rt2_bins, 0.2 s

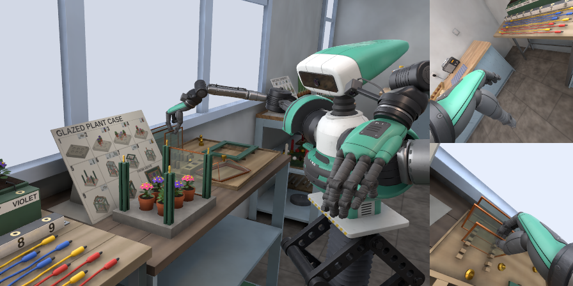R 491 -591 152, 4 -3 -100, 80 -60 5, 0, tips 15 39 124, 24 53 125, 6 53 125, -10 40 60, -21 40 53. L 300 484 302, 0 1 -100, -91 -42 0, 96, tips 15 12 123, 21 -106 124, 4 -106 125, -13 -107 122, -28 -104 102. Base. Camera 648 1028 550, -20 -94 -26, -98 19 5

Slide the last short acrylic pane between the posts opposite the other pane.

0 128 128 138 128 128 128 255 128 128 128 128 128 128 128 128 128 128 128 127 128 129 127 128 128 128 128 128 128 0 128 128 128 128 128 128 128 128 128 128 128 128 128 128 128 128 128 128
